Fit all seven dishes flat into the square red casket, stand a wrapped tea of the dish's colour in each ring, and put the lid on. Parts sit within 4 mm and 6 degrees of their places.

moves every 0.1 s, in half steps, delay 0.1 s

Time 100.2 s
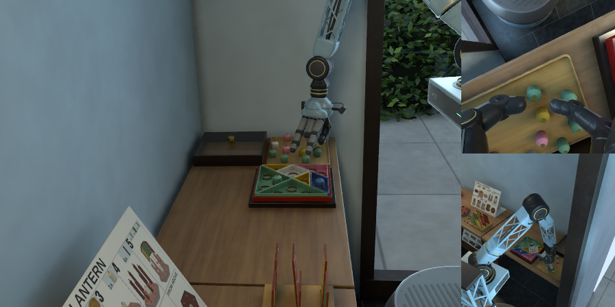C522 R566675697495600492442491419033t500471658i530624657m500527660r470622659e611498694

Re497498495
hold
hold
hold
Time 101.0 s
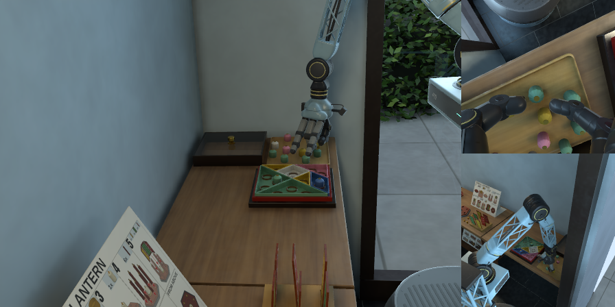C522 R566676697495600493442491419033t500471658i530624657m500527660r470622659e610499694

R502522499t500505499m500495500
R500514500501500502500t500505500
R500508500t500504500m500495500
Rt500503500m500495500
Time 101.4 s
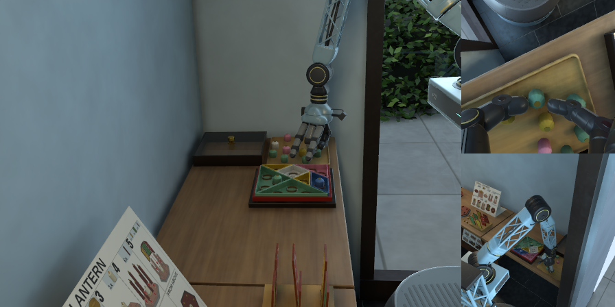C522 R566680697495600493442491419023t500475658i530624657m500522660r470624657e607502695

Rt500503500m500495500
Rt500503500m500495500
Rt500500499m500499500
Rt500500499i500498502m500497498r500498502
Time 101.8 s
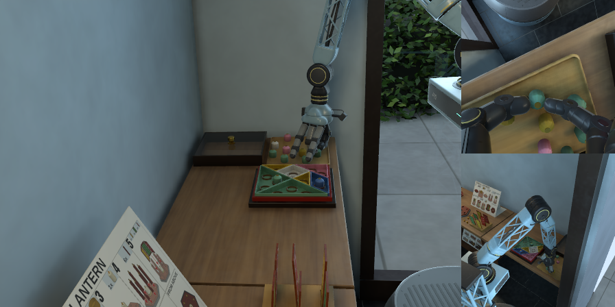C522 R566680697495600493442491419019t500477658i530624657m500519661r470625657e607502695

R500500500t500501499i500493506m500496498r500493506
Rt500503499i500493506m500496498r500493506
R500498500t500503499i500492506r500492506
R500486500i500492506r500492506
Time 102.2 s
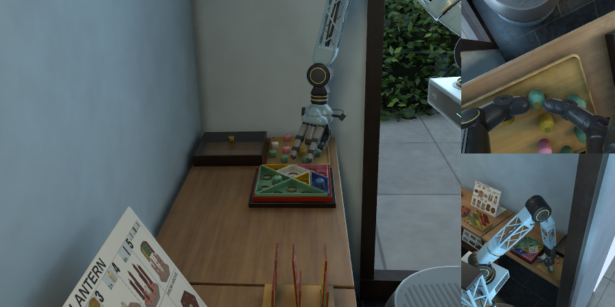C522 R566680697495600493442491419018t500476658i530618662m500518660r470618662e607502695

R499472498i500492506m500496498r500492506
R496450486500498500500i500493505r500492505
R492438468500494500500
R483448440500486500500
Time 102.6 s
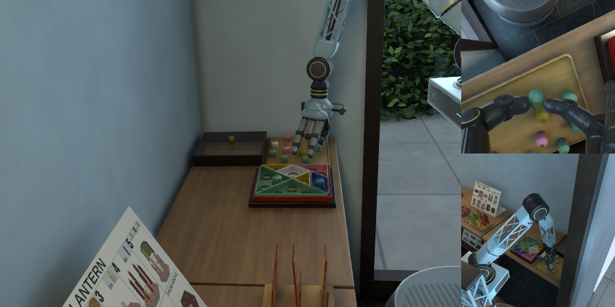C522 R565671694494600493443491418018t500476658i530609669m500518660r470607670e612495691

R475470410499480498500r500498501
R468488389499478498500
R466496377500476500500
R468498369500474500500
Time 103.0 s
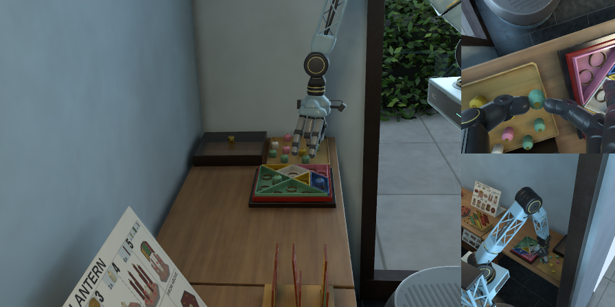C522 R560667676496600492454491412018t500476658i530608670m500518660r470606670e609492682

R466500370500474500500
R464500371498474501500
R465500373498474501500
R465500373497472499500
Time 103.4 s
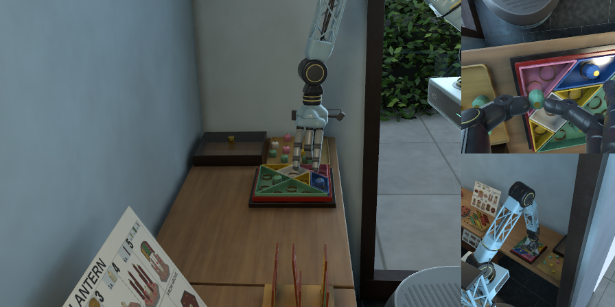C522 R553667649497600492471491405018t500476658i530608670m500518660r470606670e600492666

R465500373499472498500
R466500377500474500500e467510420
R467500383499476503500
R476504405498482501500
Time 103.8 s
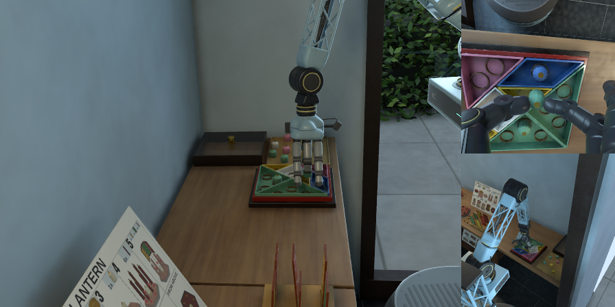C522 R546667621499600491492491401018t500476658i530608670m500518660r470606671e592494647

R483508435500488500500
R490510465500492500500
R495510485
R500508500498500501500
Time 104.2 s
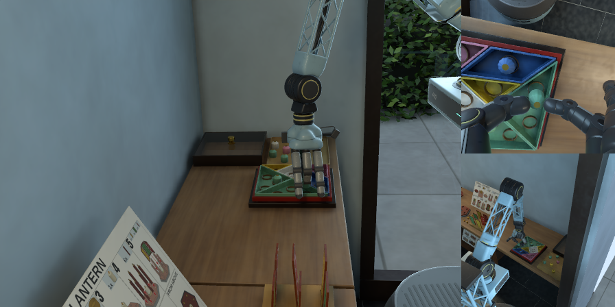C522 R543669611500600492499492400018t500476658i530608670m500518660r470606671e589496641

hold
hold
hold
R502506499
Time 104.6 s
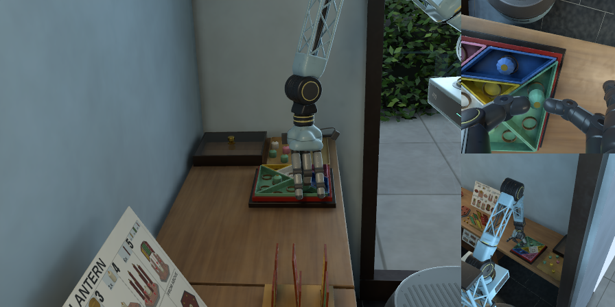C522 R543670611500600491498491400018t500476658i530608670m500518660r470606671e588497642

R502512499
R502520499
R500524500
R501522502
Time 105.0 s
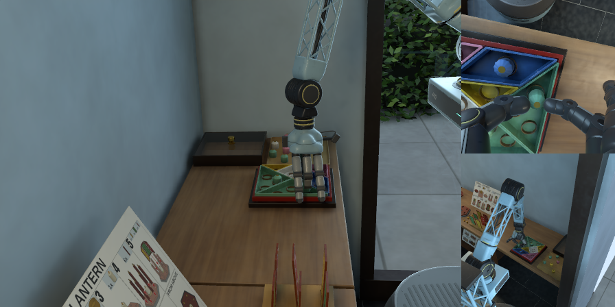C522 R544673611500600491498491400018t500476658i530608670m500518660r470606671e586498641

R501516502
R500508500
hold
hold
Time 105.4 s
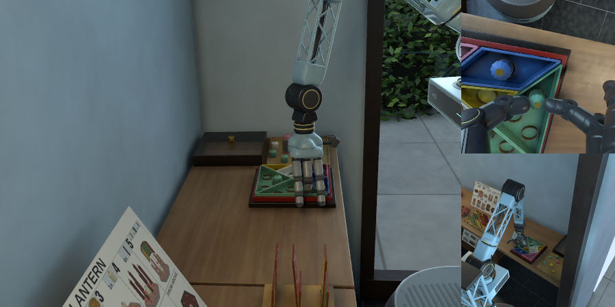C522 R544676611500600491498491400018t500476658i530608670m500518660r470606671e584501641

Rt500502500i500499500m500497499
R500498500t500501500m500499500
Rt500499500i500501500m500501500
R500498500
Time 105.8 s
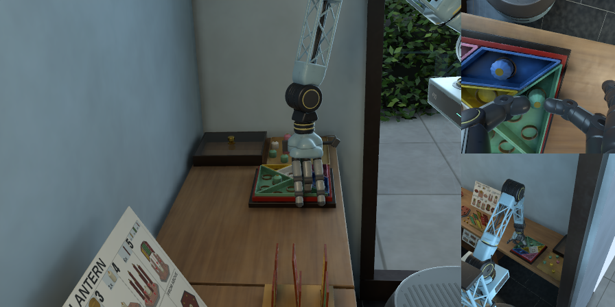C522 R544675611500600491498491400018t500476658i530608670m500518660r470606671e584501641

R502490499t500498500m500502500
R501478502t500499500i500506496m500503500r500508495
R498472510t500496500i500507495m500506500r500513492
R496476524500502500500t500495500i500507495m500507500r500513491
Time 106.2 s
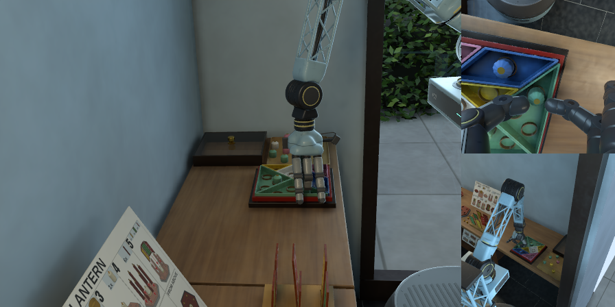C522 R544672611500600491498491400022t500475658i530612668m500521660r470610668e586499641

R491486551500506500500t500496500i500506495r500510492
R487494577500508500500i500505495
R482500603499512498500i500505496
R479502620499514498500i500504496
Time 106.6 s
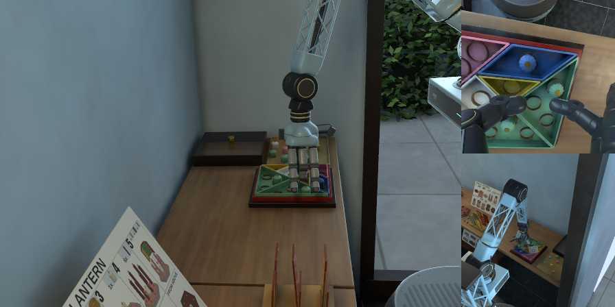C522 R542670623499600491494491401032t500471658i530616664m500527660r470619662e589497648

R478500627500514500500i500505496r500505496
R478500627501514502500i500506494
R477500626501514502500r500505496
R477500626500514500500
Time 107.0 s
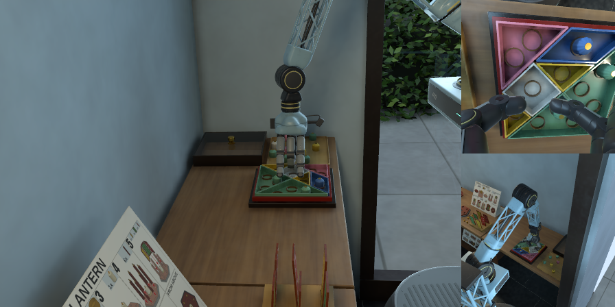C522 R537670649498600491484491402033t500471658i530622659m500527660r470623659e591499665

R477500626502514499500i500503497
R477500626502514499500i500503497
R476502624500514500500i500503497r500502498
R479506625500514500500i500503497e512526558
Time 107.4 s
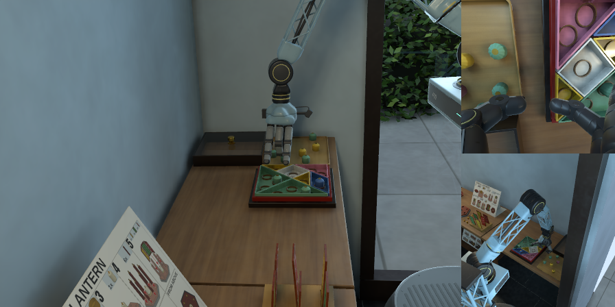C522 R531670678498600491473491404033t500471658i530619662m500527660r470623659e596505684

R480514618501512502500i500506495
R481524602503512501500
R486524575i500505496
R492518548500506500500i500503497
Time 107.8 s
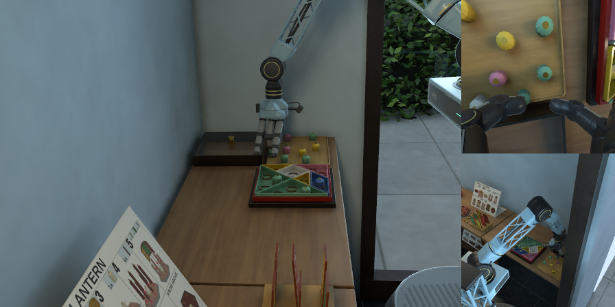C522 R527673698497600492466491406033t500471658i530623659m500527660r470623659e596510693

R496508520
hold
hold
hold
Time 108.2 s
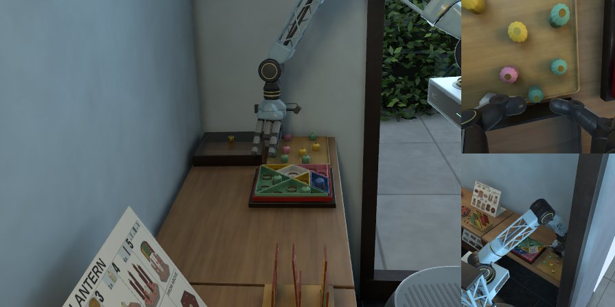C522 R527675702497600491464491407033t500471658i530625657m500527660r470623659e596513696

hold
R500504500503500501500
R498510501
R498518501
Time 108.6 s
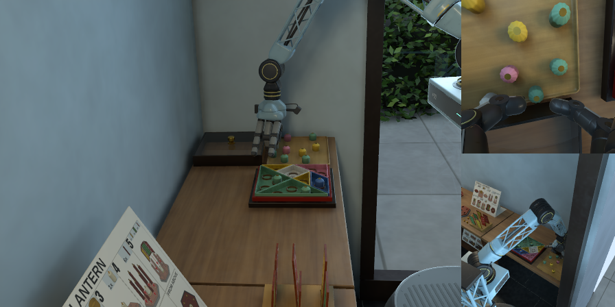C522 R526676702497600492465492407033t500471658i530625657m500527660r470623659e596513696

R498524501t500502500m500498500r500502498
R500522500t500505500m500495500
R500514500m500495500
R500506500t500504500m500495500
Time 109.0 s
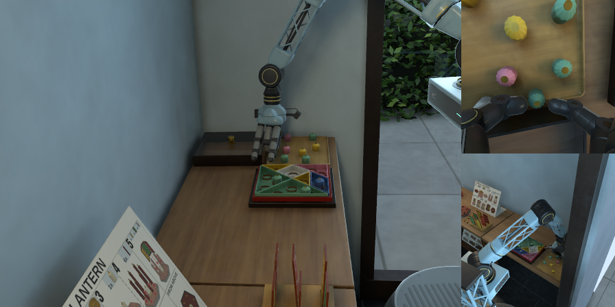C522 R526680702497600492465492407026t500474658i530625657m500523660r470622660e594516696

Rt500503500m500495500
Rt500503500m500495500
Rt500503500m500495500
Rt500499500m500499500
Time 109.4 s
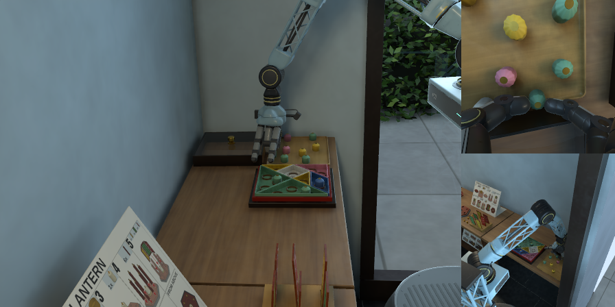C522 R526680702497600492465492407019t500476658i530625657m500519661r470622660e593516696

Rt500501499i500497503m500496498r500501499
Rt500501498i500493506m500496497r500498502
Rt500503499i500493506m500495498r500496504
R500498500t500503499i500493506r500495504
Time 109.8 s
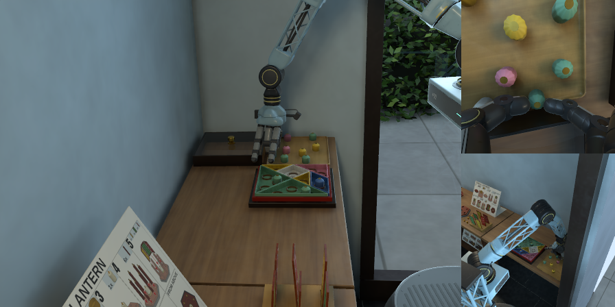C522 R526680702497600492465492407019t500476658i530620661m500518660r470620661e593516696

R500486500i500493506r500496503
R501472497i500495504r500496503
R498450486i500498501r500496503
R495438465
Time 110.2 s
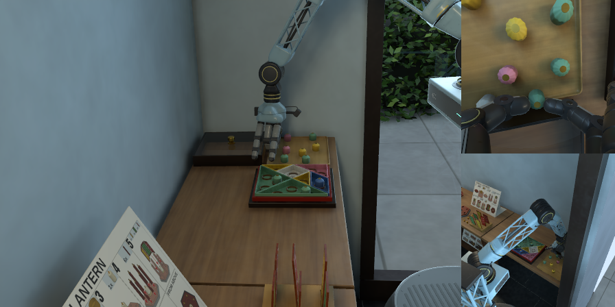C522 R526676702497600493465492407018t500476658i530613667m500518661r470615665e595514696

R488448433i500499500r500497502
R483470402i500496503
R480490381i500494504
R477496371r500498501
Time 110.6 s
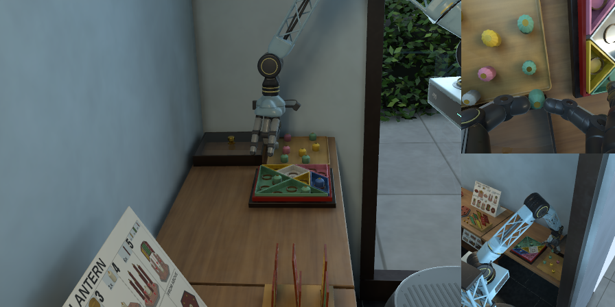C522 R524668686496600493464492407018t500476658i530611668m500518661r470611668e596507687

R479498366i500498501
R477500365i500499501r500498501
R477500367i500498501r500497501
R477500367i500499500r500497502
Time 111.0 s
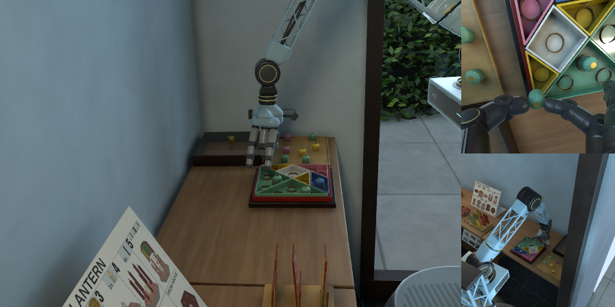C522 R519667659497600493464492407018t500476658i530607670m500518661r470608669e589504671

R477498371
R478500378i500499500
R485502401
R488506428
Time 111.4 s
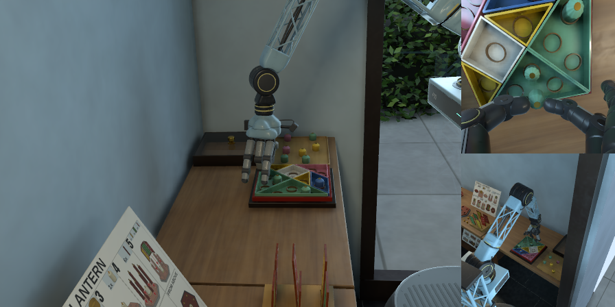C522 R515668633497600493464492407018t500476658i530605671m500518661r470606671e583504655

R493510461
R498514486
R499510498
hold
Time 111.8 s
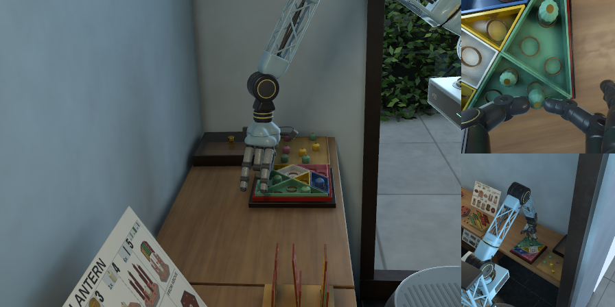C522 R514670626497600493464492407018t500476658i530605671m500518661r470606671e581506648

hold
hold
R503504501
R503510501
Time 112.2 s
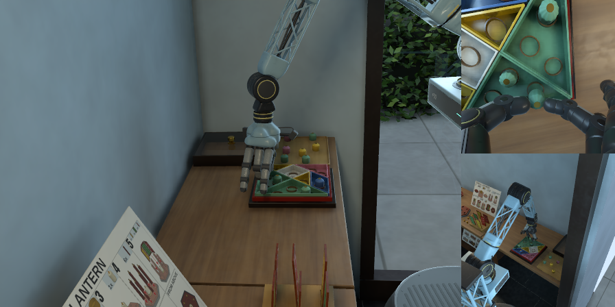C522 R514670626497600492465492407018t500476658i530605671m500518661r470606671e580506648

R503520501
R500524500
R500522500
R500516500
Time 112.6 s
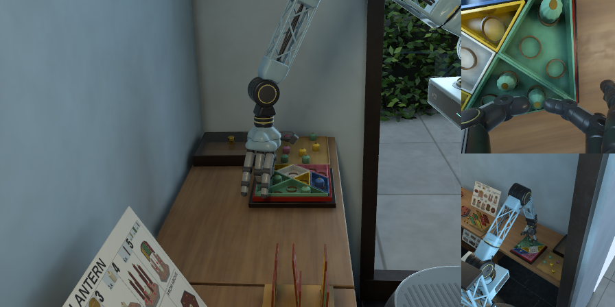C522 R514674626497600492465492407018t500476658i530605671m500518661r470606671e579508648

hold
R500502500
hold
hold
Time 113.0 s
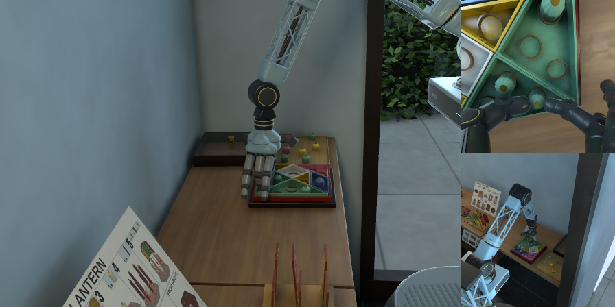C522 R514675626497600492465492407018t500476658i530605671m500518661r470606671e578510648

Rt500501500m500498499
R500498500t500499500m500499500
Rm500501500
R500496500t500499500
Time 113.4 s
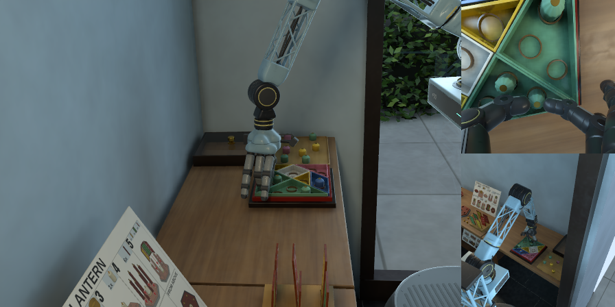C522 R514675626497600492465492407019t500476658i530605671m500518661r470606671e578510648

R500488500t500498500i500503499m500503500r500502499
R501478502t500499500i500511493r500510493
R507474510t500496500i500514491m500505500r500513490
R514478525t500495500i500513490m500507500r500513490
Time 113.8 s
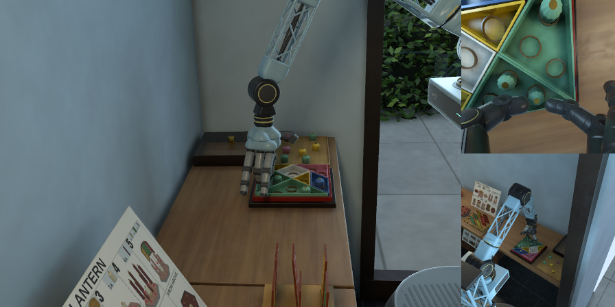C522 R515672626497600492465492407024t500474658i530614665m500521661r470614666e580507649

R526486552500504500500t500496500i500509493r500510493
R541494578500506500500t500498500i500504496r500506495
R554500601499506498500i500505496
R560500613499508498500i500505496r500501499
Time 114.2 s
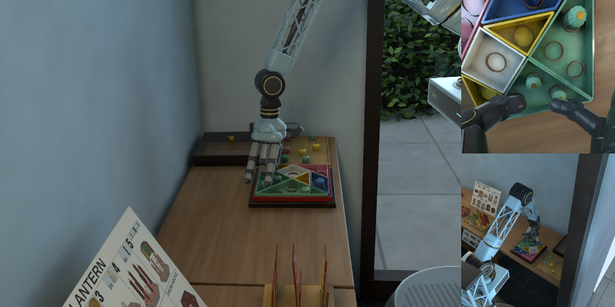C522 R521670638496600493462492408033t500471658i530621660m500527661r470623659e583504654

R562500619500508500500m500500499r500505496
R564500618500508500500i500501499
R563498616500508500500i500501499r500502498
R563500616499508498500
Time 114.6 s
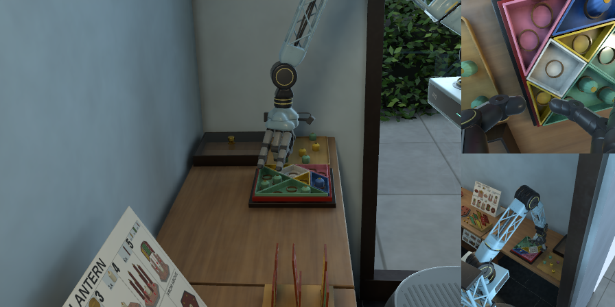C522 R533670662496600492457491410033t500470658i530623658m500527660r470625657e592501670

R563502616499508498500i500502498e547494567
R563504616500508500500e546498565
R560512609500508500500
R553522599500508500500i500503497
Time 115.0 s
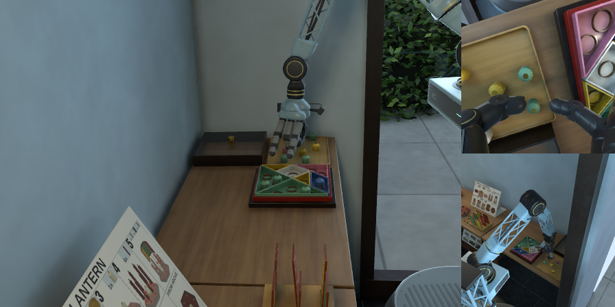C522 R546670686495600492452491413033t500470658i530623659m500527660r470624657e602499684

R538526573
R523518544502504499500
R511508519
hold
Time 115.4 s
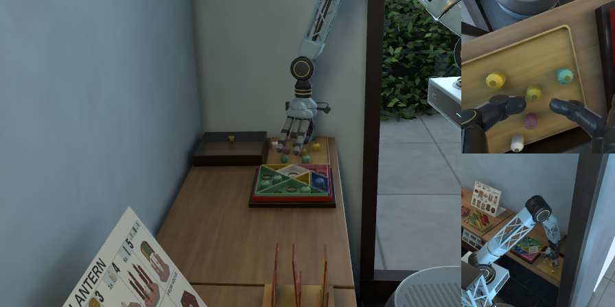C522 R553675700495600492449491414033t500470658i530622659m500527660r470624657e607502695

hold
hold
R497504499
R498510501
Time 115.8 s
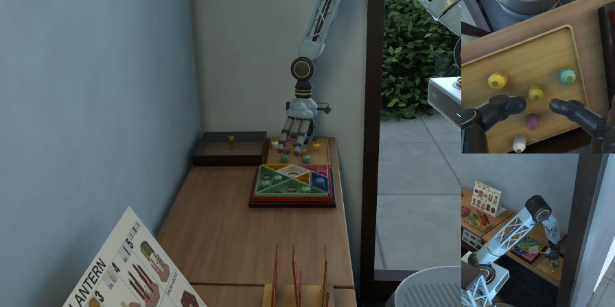C522 R553675700495600493449491414033t500470658i530622659m500527660r470624657e607502695

R498520501
R500524500t500502500i500502498m500499500
R500522500t500505500m500495500
R500514500t500505500
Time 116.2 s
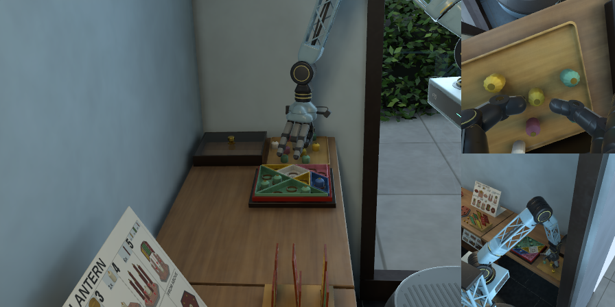C522 R553679700496600493449491415032t500471658i530622660m500526660r470624657e604505696

Rt500504500m500495500
Rt500503500m500495500
Rt500503500m500495500
Rt500503500m500495500
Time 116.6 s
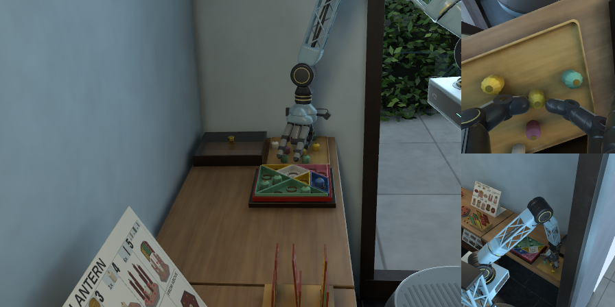C522 R553680700496600493449491415019t500476658i530621660m500519660r470624657e603506697

Rt500504500m500495500
R500502500t500500499m500498499r500499501
Rt500501498i500499501m500496497r500494505
Ri500496503r500493506
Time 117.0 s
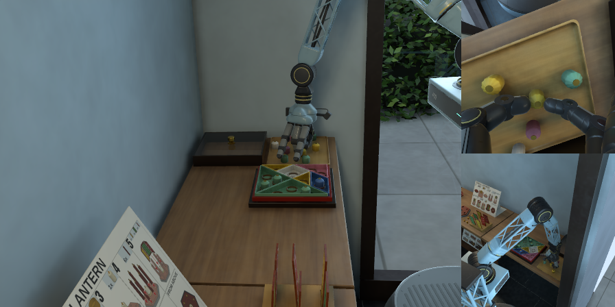C522 R553680700496600493449491415018t500477658i530621660m500518660r470623659e603506697

R500498500t500503499i500495504m500495498r500492506
R502486499i500496503r500492506
R499470498i500494504r500492505
R499450498r500492505
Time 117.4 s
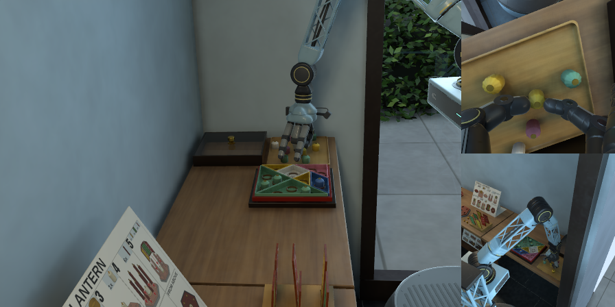C522 R553679700496600493449491414018t500477658i530616664m500518660r470614666e604506696

R499438494i500495504r500493504
R497448475i500494504
R492468446500502500500i500497502
R487488411499504498500i500501499r500499501
